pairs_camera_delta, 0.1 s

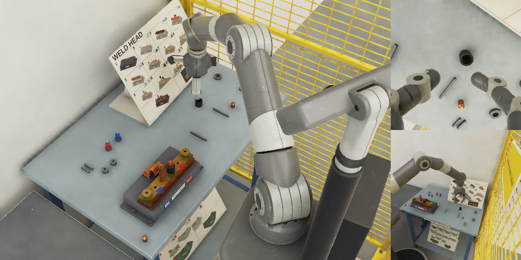R 8 -152 1902, 1 63 78, 7 -78 62, 40, tips 0 -33 176, 30 125 157, 0 31 178, -30 125 157. Camera 1446, 0 -66 -75

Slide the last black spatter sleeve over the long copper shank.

position x=+5 y=+6 z=+38 rotation rx=+0.6 ry=+0.3 rz=+1.1 grip=+1 thumb thumb_x=+0 thumb_y=-1 thumb_z=+0 index index_x=+0 index_y=+0 index_z=+0 ring ring_x=+0 ring_y=-1 ring_z=+0
